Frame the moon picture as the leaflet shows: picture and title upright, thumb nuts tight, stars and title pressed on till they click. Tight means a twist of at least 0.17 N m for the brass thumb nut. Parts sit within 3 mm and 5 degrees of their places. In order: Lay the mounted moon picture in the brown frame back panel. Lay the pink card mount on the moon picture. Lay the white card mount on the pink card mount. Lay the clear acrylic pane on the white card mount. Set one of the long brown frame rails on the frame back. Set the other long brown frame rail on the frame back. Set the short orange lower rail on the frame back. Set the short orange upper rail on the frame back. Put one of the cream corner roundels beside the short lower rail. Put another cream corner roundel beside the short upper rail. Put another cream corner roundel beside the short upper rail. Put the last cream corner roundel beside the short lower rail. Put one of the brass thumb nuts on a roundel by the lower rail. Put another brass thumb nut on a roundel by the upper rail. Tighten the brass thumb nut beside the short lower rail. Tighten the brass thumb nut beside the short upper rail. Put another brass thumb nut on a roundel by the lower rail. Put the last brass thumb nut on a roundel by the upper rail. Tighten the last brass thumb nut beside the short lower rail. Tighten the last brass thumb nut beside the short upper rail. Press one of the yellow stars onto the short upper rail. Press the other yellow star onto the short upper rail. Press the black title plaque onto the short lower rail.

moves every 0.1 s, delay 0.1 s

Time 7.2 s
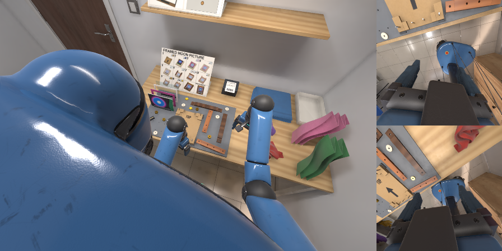C559 R571667338500600500573500432094e559633263 L490683326500600500574500432094e460649256

hold
B502503502
B506510507
B511520513
B516529519
B521538525
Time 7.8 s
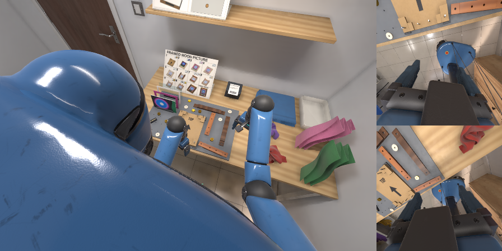C559 R571667339500600501573501432094e559633263 L490683327500600501574501432094e460649257

B525545530
B528551533
B530555536
B531557538
B531557538
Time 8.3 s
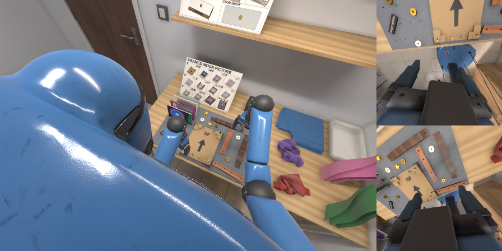C559 R571667338500600500573500432094e560633259 L490683325500600500573500432094e461649253

B530556537
B529552535
B526548532
B523541528
B519533523
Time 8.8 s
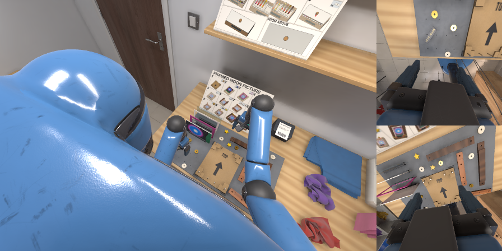C559 R571668338500600500573500432094e560632258 L490683325500600499573500432094e461649252

B514524517
B508515510
hold
hold
hold
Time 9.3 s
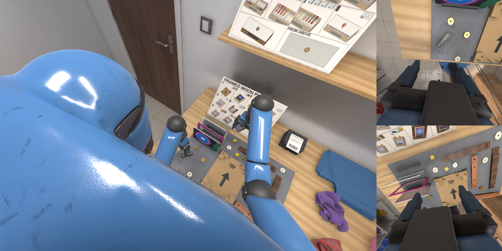C559 R571667338500600500573500432094e559632262 L490683325500600499574500432094e461649255

hold
hold
hold
hold
hold
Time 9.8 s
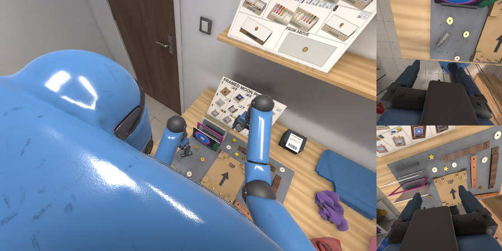C559 R571667338500600500573500432094e559633262 L490683325500600500573500432094e460649255

hold
R500500499500499500460 L500499500500500500460
R494502501500493500460 L499500507501503500460
R487504504500486500460 L498501517501506499460
R478507507500477500500 L497502528502509499460
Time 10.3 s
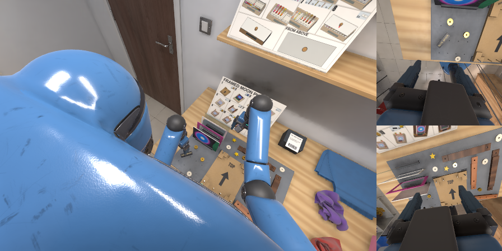C559 R569668339500600500578500438090e558633264 L490683328500600501571501430081e461649257

R472509510500469500460 L496502538503512498460
R468510510500465500462 L495502544504515498470
R467511510500463500500 L494502548504516499500
R467511509500463500500 L494501549504517499500
R467511509500463500500 L495501549505517499500
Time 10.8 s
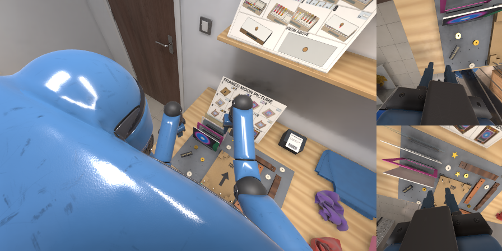C559 R553673344500600500600500495031e552631265 L487684351504600506551503414030e468652271

R466512510501462501500 L495502549505516499500
R466513510501462501500 L494503548505516499500
R467520510500463500500 L495504544505515499500
R469526510500465500500 L496504539505513499500
R475530507500472500500 L497504529504510500500
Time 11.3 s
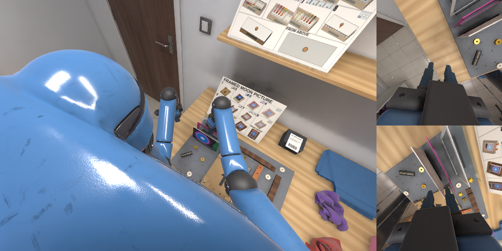C559 R535683349500600500579500562031e544627269 L484686376509599512523509403030e472652292

R482530505501480500500 L498503518503506500500
R491526502501489500500 L500501508502503500500
R497520500501496500500
R500517499
R500514500 L500499499
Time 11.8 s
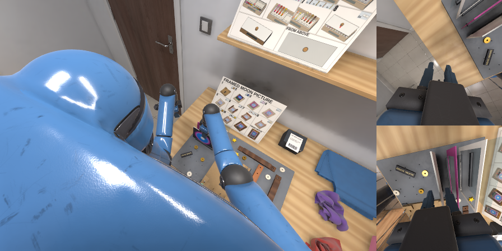C559 R528697351500600500560500580031e540623273 L484687383511598514515513402030e472651298

R500507501
hold
R500500500 L500500500
hold
R501500499500500500470
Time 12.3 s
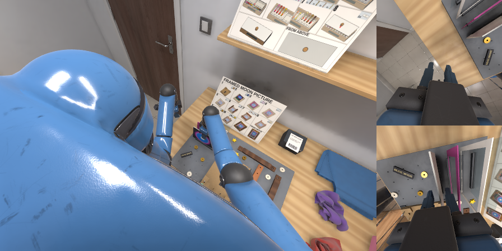C559 R528700351500600500560499580031e540622274 L484687383511598514515513402030e472651298

hold
hold
hold
hold
hold
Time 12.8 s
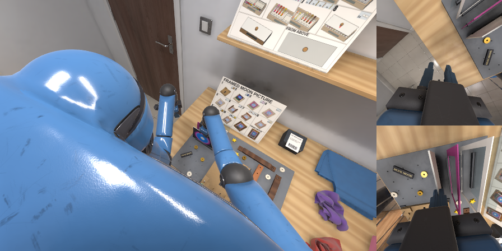C559 R528700351500600500560500580002e540622274 L484687383510598514515513402030e472651298

R499498500
R499491500
R500482499500500501500
R502475495500503502500
R504472489501507504500
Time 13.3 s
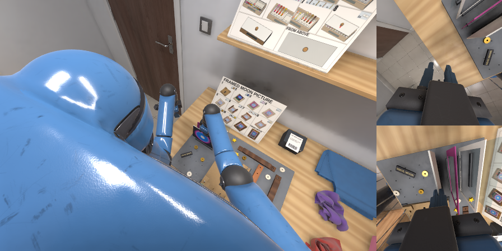C559 R528694351499600501560500580002e540624272 L484687383511598514515513402030e472651298

R508480481502512508500
R512491473502517511500
R513496469503520512500
R513496468503520513500
R513497469502520513500
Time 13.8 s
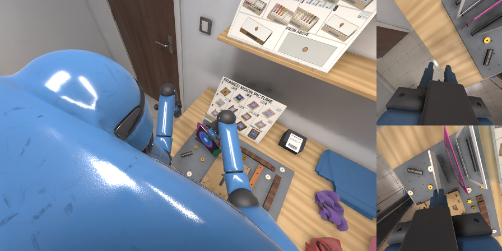C559 R533687338483598509580508560002e546638257 L484687383511598514515513402030e472651298

R514498470502520513500
R514499471502520513500
R515501471501520514500
R516502472500519515500
R516503473500518515500
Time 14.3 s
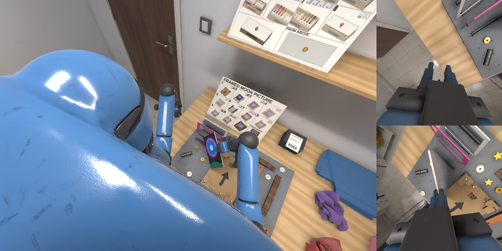C559 R542686322464591522592530527002e553649234 L484687383511598514515513402030e472651298

R517505473499518515500
R517507474499518515500
R518508475498517516500
R519510475497516517500
R519511476497516517500
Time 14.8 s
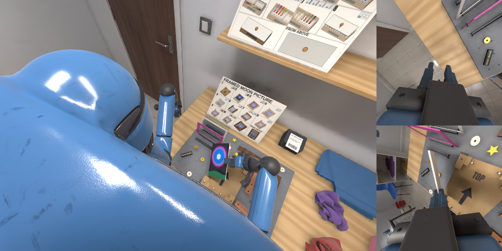C559 R551689308448578535582556496002e553652215 L484687383511598514515513402030e472651298

R520512477497516517500
R520513477497516517500
R519513478497515516500
R515517483497512513500
R511521489498508509500
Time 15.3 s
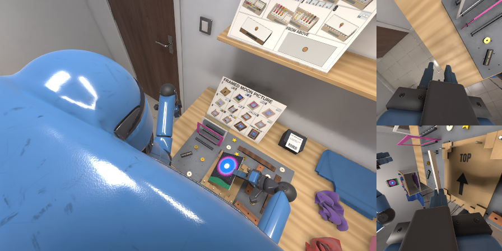C559 R562696295438562548556578472002e549653205 L484687383511598514515513402030e472651298

R506520494499504505500
R502516498
R500509500
hold
hold
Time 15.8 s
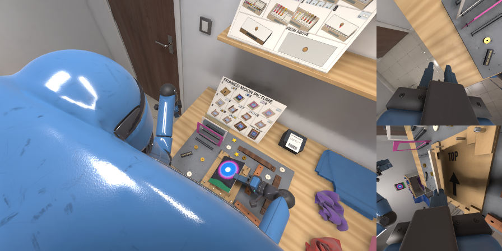C559 R564705293436558551549581468002e549653206 L484687383510598514515513402030e472651298

hold
hold
R500503500
R500506500
R500507500
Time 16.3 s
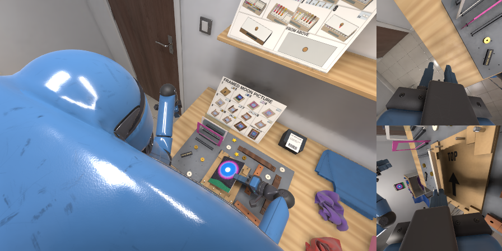C559 R564706293437558551549581468002e549653206 L484687383510598514515513402030e472651298

R500506499
R498504498
R497502498499500500500
R498501499498500501500
R499502501497500502500
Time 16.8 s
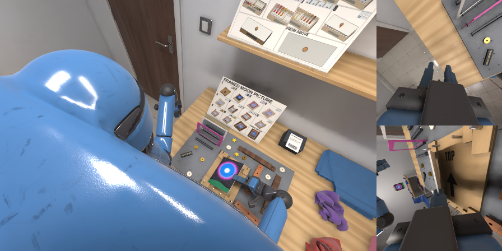C559 R564708293437559550549581467002e549653206 L484687383510598514515513402030e472651298

R499502502
R500501502499499501500
hold
hold
hold
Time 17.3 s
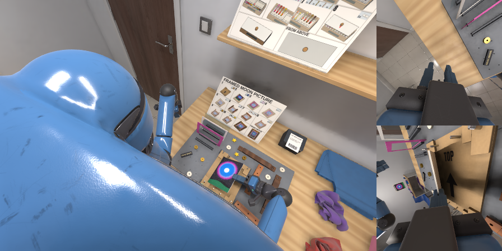C559 R564709293435559549547581465002e550653207 L484687383510598514515513402030e472651298

R500499500500500501528
hold
R500500500
hold
hold
hold
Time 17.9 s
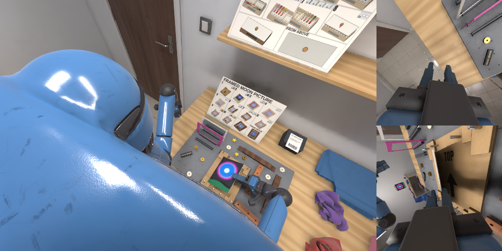C559 R564709294435558549547581465023e551653207 L484687383510598514515513402030e472651298

hold
hold
R501503499 L504500498500502501500
R503509498 L511500495499505501500
R504515497 L522500490499509502500
R505518497 L533501485499514504500
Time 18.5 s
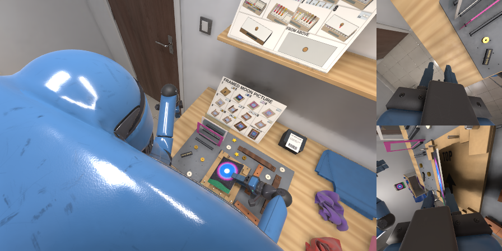C559 R564711293435558549547581465030e551653208 L486687382510599513511512401030e472651298

R504519497498500497500 L541502482498518505500
R503519497495500494500 L545501480498520504500
R502516498492500490500 L546501479498520504500
R501512499490500486500 L547501479497520504500
R501508499488500483500 L547501479497521503500
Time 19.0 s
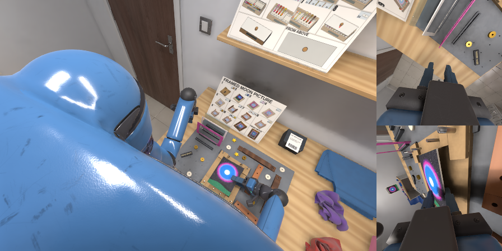C559 R566721292440567544553574460030e552653209 L508688372505600508478509403030e476651296

R502505498488500483500 L547502479497521503500
R503503497490500486500 L544505481497519503500
R505502496492500490500 L537510483497516502500
R507501495495500493500 L525514488497511501500
R509500494497500496500 L512518495498505500500
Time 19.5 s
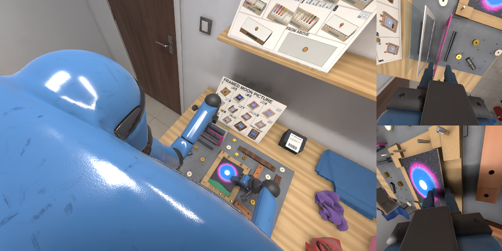C559 R568724290461588529570548448030e550653207 L532691362500600502444501417030e485650299

R508496493 L503518499
R507487494 L500516500
R510479492499500497500 L499511500
R518472488499499492500
R528472481499498486500
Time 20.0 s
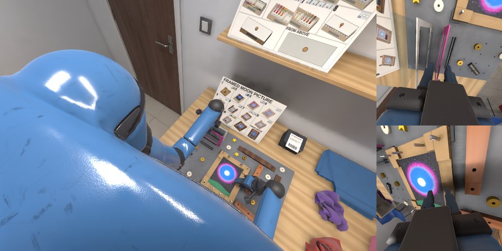C559 R573719287466590526573543446030e549653206 L535700360500600500440500420030e486650298

R538478474498498479500
R543484471497498476500
R543487471497497476500
R537490475497497480500
R526493483497498485500
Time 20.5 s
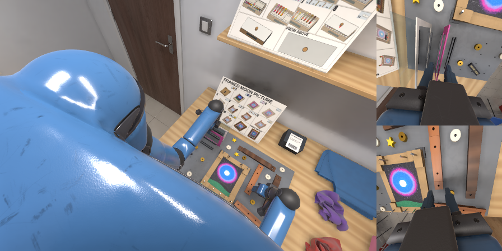C559 R593707273500598522585512449030e543652198 L535700360500600500440500420030e485650298

R515496491498499491500
R507499496499500496500
hold
hold
hold
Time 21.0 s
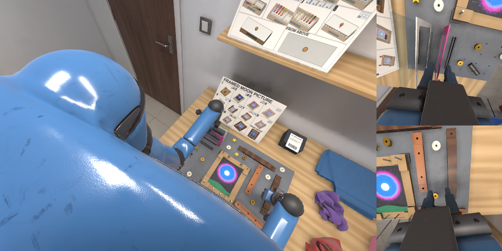C559 R600705268514597519586497450030e541652196 L535700360500600500440500420030e485650298

L500500499500501500470
hold
hold
hold
hold
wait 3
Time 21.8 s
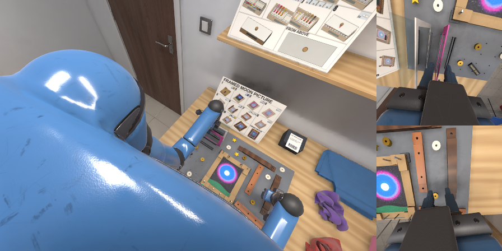C559 R600705268514597519586497450030e541652196 L535700360500600500440500420023e485650298

hold
hold
L500495500
L500486500
L500478498500498500500
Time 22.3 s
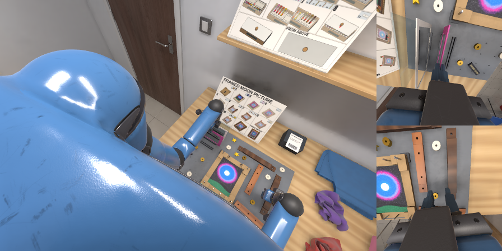C559 R600705268514597519586497450030e541652196 L535698360500600500440500420001e485650298

L501473495498496499500
L503476490495491497500
L504485484492485495500
L505493479489481493500
L505496478488480493500
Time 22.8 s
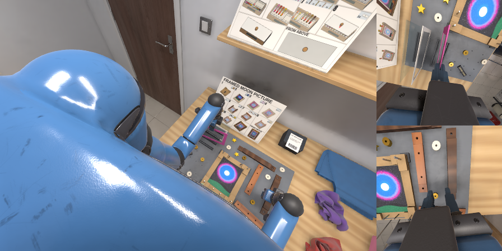C559 R600705268514597519586497450030e541652196 L537687355507599492455496411001e485650299

L505497478488480494500
L506497477488480494500
L507498476488480494500
L507499476488481494500
L507501475487481495500
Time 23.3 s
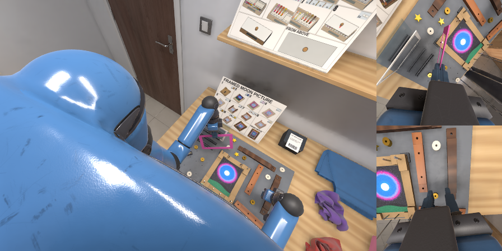C559 R600705268514597519586497450030e541652196 L540686342525594476490478403001e481651294

L507502475486481496500
L507503474485482496500
L507504473485482496500
L507506472485482496500
L508508471484483497500
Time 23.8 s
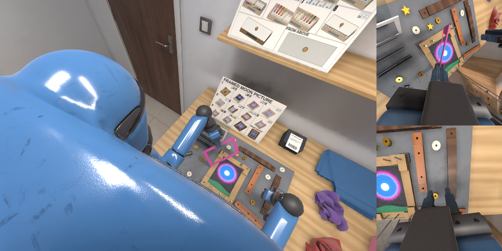C559 R600705268514597519586497450030e541652196 L544688327543583464520452414001e474653285

L508510471483484497500
L508512470483485497500
L508512470482485498500
L508512470482484498500
L507515474485486498500
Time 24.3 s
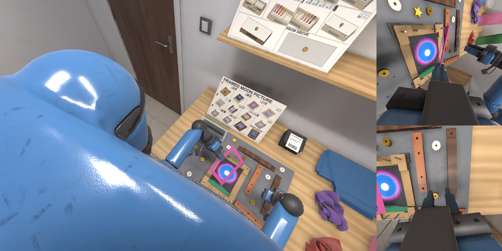C559 R600705268514597519586497450030e541652196 L549694311558567455540427444001e467653275

L505520480488490498500
L503521488493494499500
L501518495497497499500
L500512499
hold
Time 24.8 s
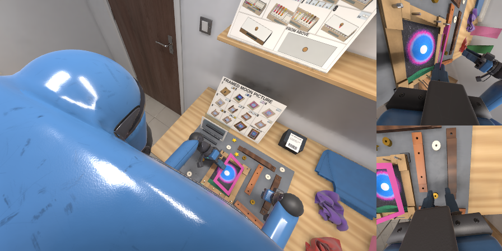C559 R600705268514597519586497450030e541652196 L551704303566558453545419462001e463652270

L500501501
hold
hold
hold
L501504498
L501507497
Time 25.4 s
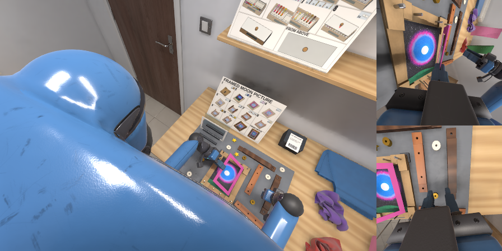C559 R600705268514597519586497450030e541652196 L551705304566559454545419462001e463652270

L501507498
L500505499
L499503498
L499502496500500501500
L500502497499500502500
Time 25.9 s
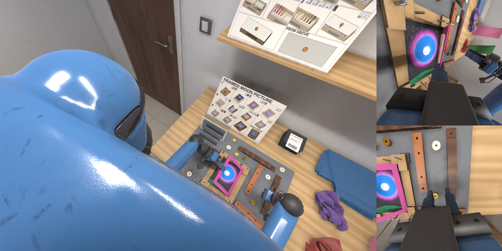C559 R600705268514597519586497450030e541652196 L551708302567558453544419462001e463652270

L501503499498500503500
L502503500498500502500
L502502500
L502501500
L501501500500500501500
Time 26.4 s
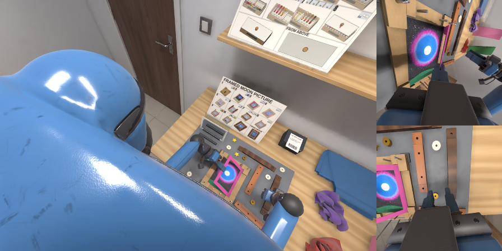C559 R600705268514597519586497450030e541652196 L552709302565559452547419465001e464652272

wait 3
L501500500
hold
hold
L501501500500500500529
hold
hold
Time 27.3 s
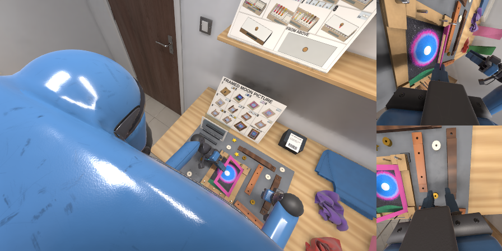C559 R600705268514597519586497450030e541652196 L552709303565559452547419465001e464652272

hold
L501500500
hold
hold
hold
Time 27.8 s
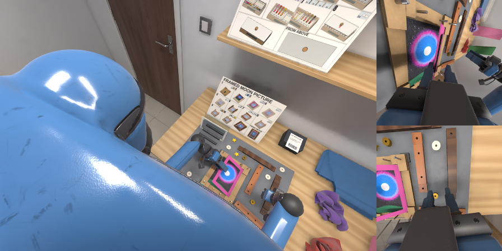C559 R600705268514597519586497450030e540652196 L552709303565559452547419465030e464652272

L499503501
L497509502
L496514503
L496517503
L497517503502500502500
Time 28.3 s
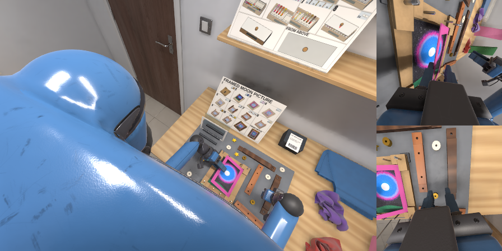C559 R600705268514597519586497450030e541652196 L551713304565559452547419465030e465652273

L497517502505500506500
L497515501508500510500
L498512501510500514500
L498508501512500516500
L497505502513500516500
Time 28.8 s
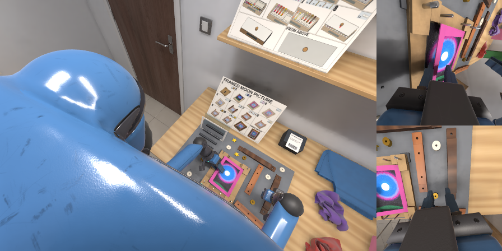C559 R600705268514597519586497450030e541652196 L550721305553575460560434455030e465653274

L496504503511500514500
L495503504508500511500
L493501506505500507500
L491500507503500504500
L491496506
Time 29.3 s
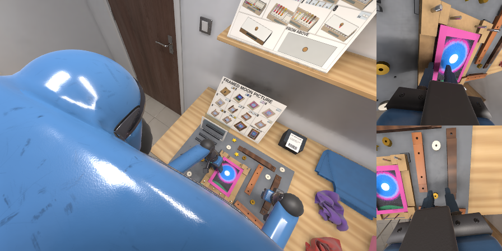C559 R600705268514597519586497450030e541652196 L546723307536589474571455446030e464652275

L493488505
L495478508502503500500
L495470516505509500500
L497467524508516500500
L499469531510521501500
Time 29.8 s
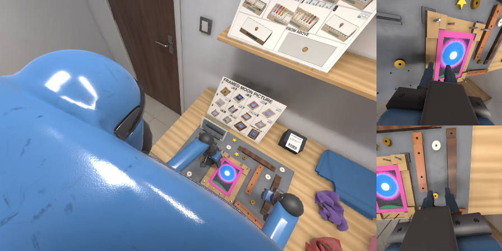C559 R600705268514597519586497450030e541652196 L543712313533591476566459437030e464652274

L500474535511524501500
L500479536512525501500
L500484536512526502500
L499488536511526502500
L499490535510526502500
